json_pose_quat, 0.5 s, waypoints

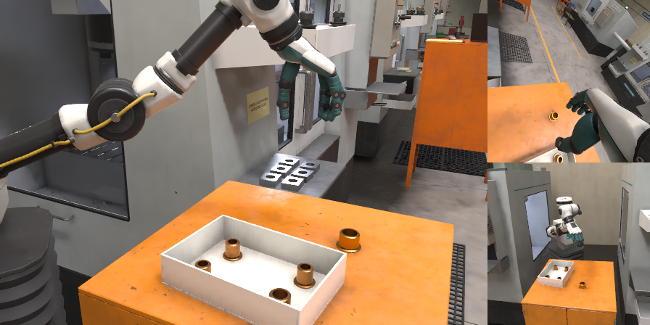R 647 -321 273, -4 4 -100, 100 -4 -4, 61, tips 15 9 125, 21 85 126, 4 85 125, -12 86 122, -27 88 109. Camera 288 -1018 452, 31 89 -34, 95 -33 1
{"arm": {"position": [0.647, -0.321, 0.273], "rotation": [0.026, -0.720, -0.693, 0.001], "gripper": 0.061, "thumb": [0.015, 0.009, 0.125], "index": [0.021, 0.085, 0.126], "middle": [0.004, 0.085, 0.125], "ring": [-0.012, 0.086, 0.122], "little": [-0.027, 0.088, 0.109]}}

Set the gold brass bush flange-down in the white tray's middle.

{"arm": {"position": [0.719, -0.351, 0.083], "rotation": [-0.010, -0.738, -0.674, -0.044], "gripper": 0.062, "thumb": [0.015, 0.008, 0.125]}}
